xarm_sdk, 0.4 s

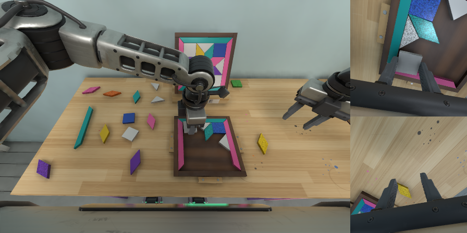R 330 -380 952, 0 0 -100, -63 -78 0, 47. L 343 -53 902, 0 -1 -100, -100 -6 0, 43. Base. Head 0 55. Camera 112 0 1283, 57 0 -82, 0 -100 0
right.set_servo_cartesian([329.8, -379.8, 952.4, 179.9, 0.3, -38.7])
right.set_gripper_position(367)
left.set_servo_cartesian([343.3, -53.0, 901.6, 179.9, -0.4, -86.3])
left.set_gripper_position(334)
base.move(0.0, 0.0, 0.0)
head.move(0.1, 55.0)

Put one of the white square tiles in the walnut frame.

left.set_servo_cartesian([343.8, -52.4, 893.0, 179.8, -0.3, -86.7])
left.set_gripper_position(241)
base.move(-0.1, 0.0, 0.0)
